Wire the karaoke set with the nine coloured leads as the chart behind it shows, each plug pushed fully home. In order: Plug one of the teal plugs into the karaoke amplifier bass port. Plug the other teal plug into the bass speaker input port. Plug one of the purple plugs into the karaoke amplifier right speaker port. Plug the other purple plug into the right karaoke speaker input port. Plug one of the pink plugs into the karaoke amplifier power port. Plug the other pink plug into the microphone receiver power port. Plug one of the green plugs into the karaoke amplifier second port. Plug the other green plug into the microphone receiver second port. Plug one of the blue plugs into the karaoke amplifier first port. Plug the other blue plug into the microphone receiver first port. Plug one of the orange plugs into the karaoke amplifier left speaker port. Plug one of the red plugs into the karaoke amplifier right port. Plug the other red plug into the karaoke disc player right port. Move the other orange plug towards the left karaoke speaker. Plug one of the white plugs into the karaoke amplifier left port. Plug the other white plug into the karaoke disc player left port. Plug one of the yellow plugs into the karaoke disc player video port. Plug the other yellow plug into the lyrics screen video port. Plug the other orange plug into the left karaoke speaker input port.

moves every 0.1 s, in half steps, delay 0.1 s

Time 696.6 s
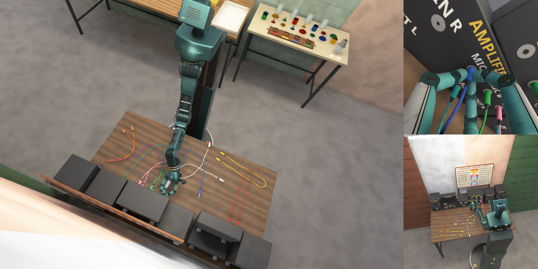C562 R481820317458530414415453525007t500485651i509505650m492505651e504791435

R502498499t500502499i497498499m503498499
R503498501t500499500i501500500m499500500
R503498501t500499500i501501500m499501500
R505490507t500499499i502501499m499501499
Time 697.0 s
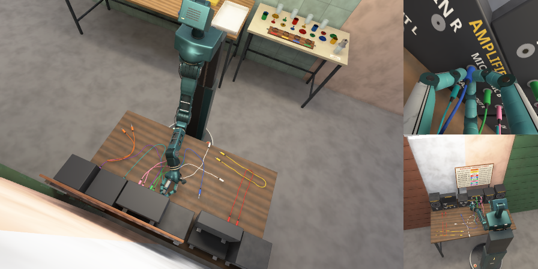C562 R481820318458530414415453525010t500483652i510506650m490505652e505792436

R508478514t500498499m498501499
R514466527i502501500
R521458539t500500499i501500500m501500499
R539464550t500501501i503502502m496502501
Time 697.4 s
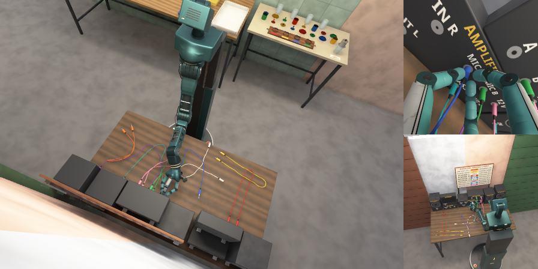C562 R482815320458530414415453525015t500480651i512507650m488507651e506793439

R559478555i504502502
R575500548t500500501i504502502m496503501
R586518537
R589530529504496498500i502501501m498501501
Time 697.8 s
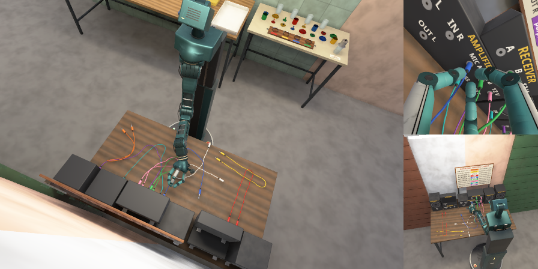C562 R494810332458530414415453525020t500481652i515509651m485509652e509795450

R587534523507492497500
R583538520515486494500
R582540519521480493500
R583544516523478492500
